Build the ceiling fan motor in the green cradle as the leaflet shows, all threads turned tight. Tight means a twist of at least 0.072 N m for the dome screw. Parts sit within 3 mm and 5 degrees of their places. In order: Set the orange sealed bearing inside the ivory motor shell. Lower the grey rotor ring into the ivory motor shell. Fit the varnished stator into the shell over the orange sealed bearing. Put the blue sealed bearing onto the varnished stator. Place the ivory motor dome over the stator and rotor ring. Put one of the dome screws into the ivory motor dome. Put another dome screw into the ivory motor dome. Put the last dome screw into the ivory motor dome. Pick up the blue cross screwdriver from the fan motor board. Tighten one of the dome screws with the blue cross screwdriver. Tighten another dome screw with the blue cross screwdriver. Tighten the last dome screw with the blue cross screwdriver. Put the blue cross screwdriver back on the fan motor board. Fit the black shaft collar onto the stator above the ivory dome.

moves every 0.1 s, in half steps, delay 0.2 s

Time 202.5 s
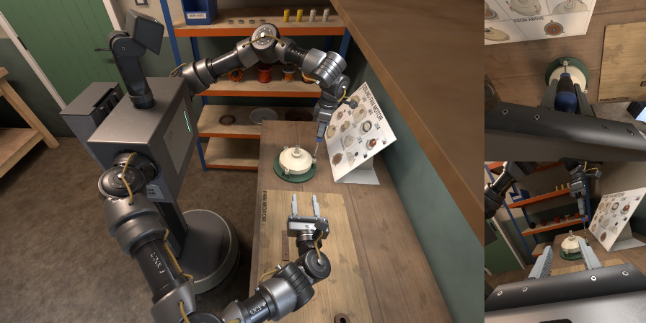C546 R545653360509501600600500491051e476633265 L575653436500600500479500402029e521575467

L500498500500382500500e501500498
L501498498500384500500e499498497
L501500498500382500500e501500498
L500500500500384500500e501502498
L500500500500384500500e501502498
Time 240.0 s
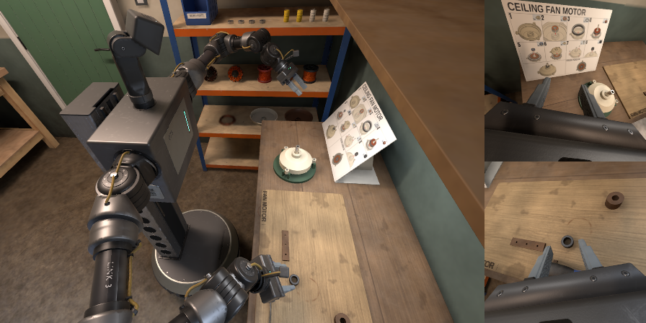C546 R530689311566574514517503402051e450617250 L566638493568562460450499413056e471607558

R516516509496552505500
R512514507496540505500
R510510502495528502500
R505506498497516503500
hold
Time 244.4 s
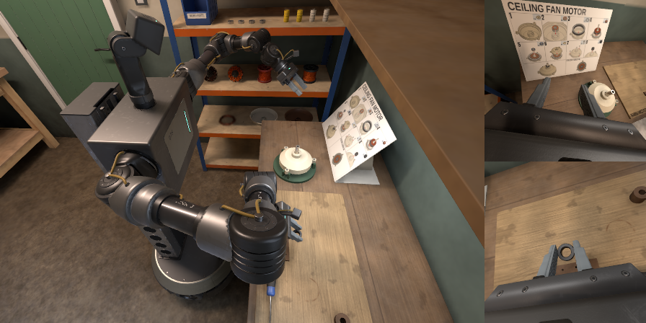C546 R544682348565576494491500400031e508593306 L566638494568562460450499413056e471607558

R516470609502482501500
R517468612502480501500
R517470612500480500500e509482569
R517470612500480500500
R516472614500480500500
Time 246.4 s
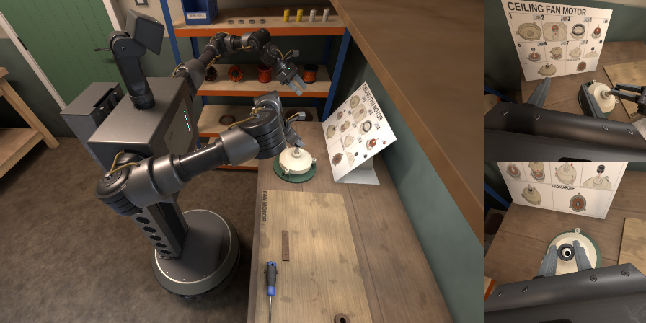C546 R557668439561576523536500407031e511593366 L566638494568562460450499413056e471607558

R500502500
R500506500
R499508497
R498510499
R500508500
R500508500
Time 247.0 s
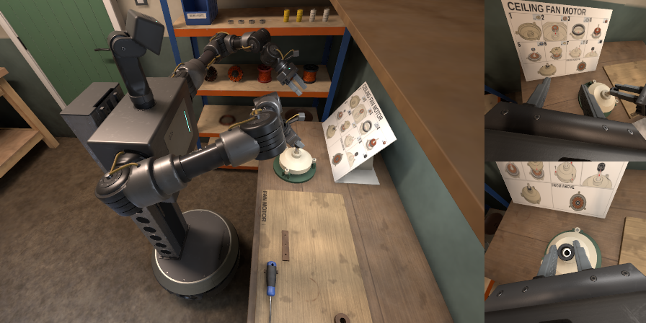C546 R557669439561576523536500407031e512594366 L566638494568562460450499413056e471607558

hold
hold
hold
R498512499
R498524499
R500534500
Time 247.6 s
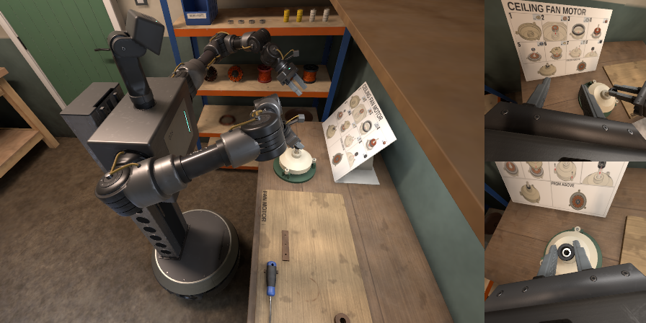C546 R557671439561576523536500407031e512595366 L566638494568562460450499413056e471607558

R501534498
R500528500
R498514499
R498506499
hold
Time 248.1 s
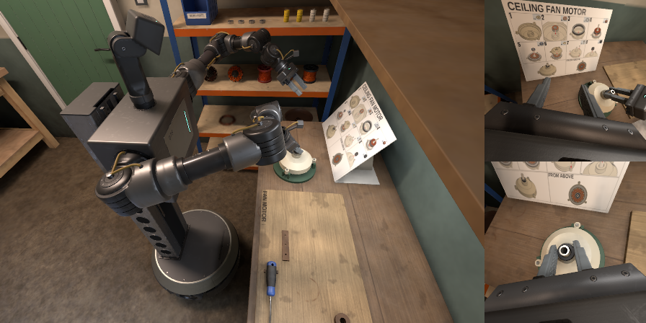C546 R557678439561576523536500407031e513600367 L566638494568562460450499413056e471607558

hold
R501500498500498500516
hold
R500500500500500500500
hold
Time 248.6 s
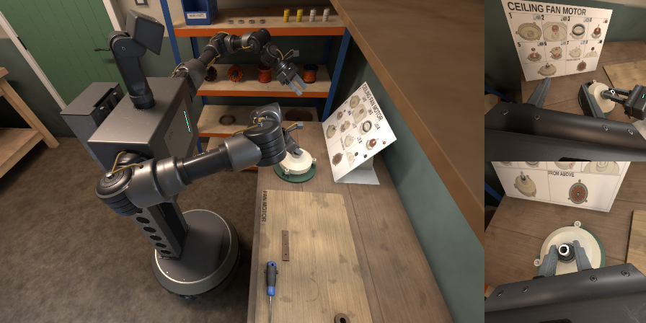C546 R557679439561576523536500407039e513600366 L566638494568562460450499413056e471607558

hold
hold
hold
R492496494
R483490493
R471482487
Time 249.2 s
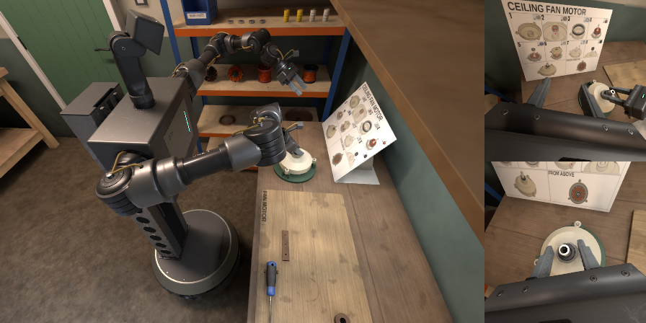C546 R557679439561576523536500407047e513600366 L566638494568562460450499413056e471607558

R455476483
R446468479
R441464476e493458491
R434460476e490452493
R431458474e486446498
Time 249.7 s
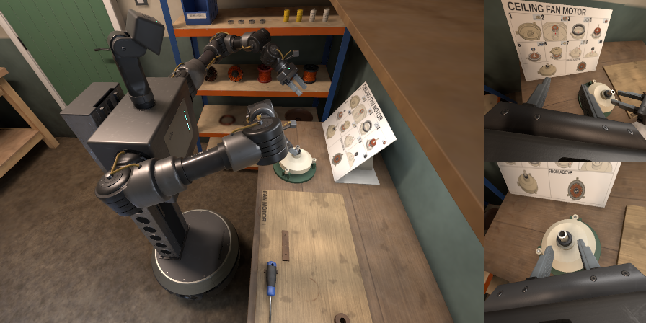C546 R547673435561576524536500407047e512593363 L566638494568562460450499413056e471607558

R431454474e476430505
R435454474e470422509
R450466480e469430511
R466478487e471444511
R483492493e481466509
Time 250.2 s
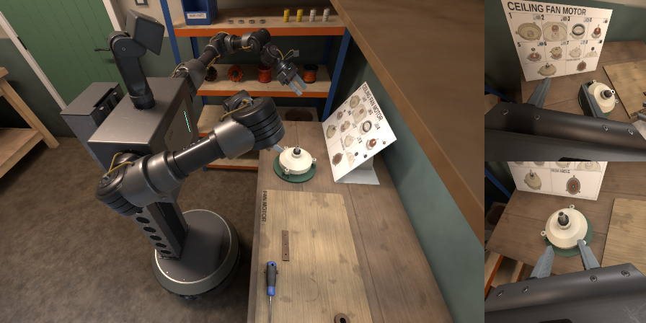C546 R530662428561575524536500407047e506577364 L566638494568562460450499413056e471607558

hold
hold
hold
hold
hold
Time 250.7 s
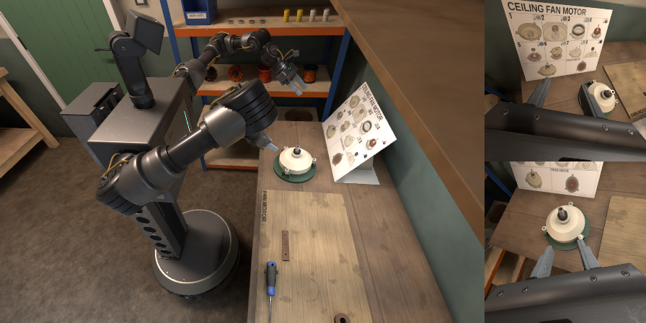C546 R527660427561576523536500407047e504572365 L566638494568562460450499413056e471607558

hold
hold
hold
hold
hold
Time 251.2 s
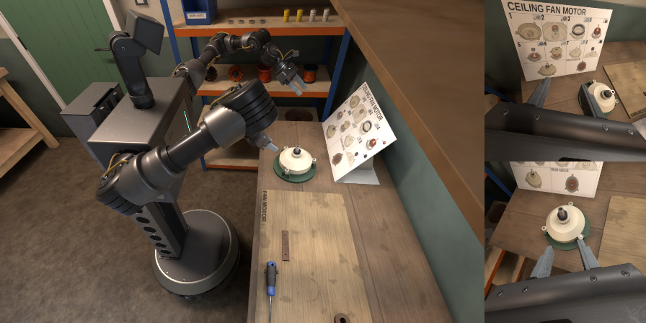C546 R527660427561576523536500407047e504572365 L566638494568562460450499413056e471607558

hold
hold
hold
hold
hold
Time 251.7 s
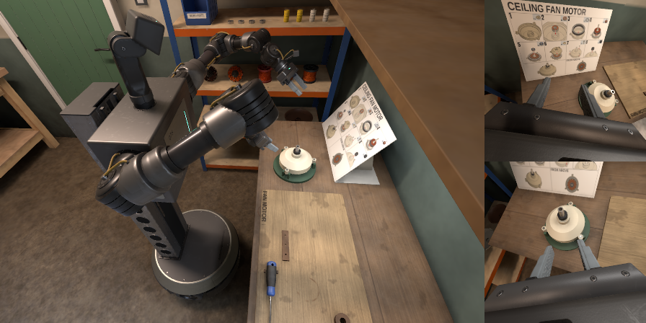C546 R527660427561576523536500407047e504572365 L566638494568562460450499413056e471607558

done
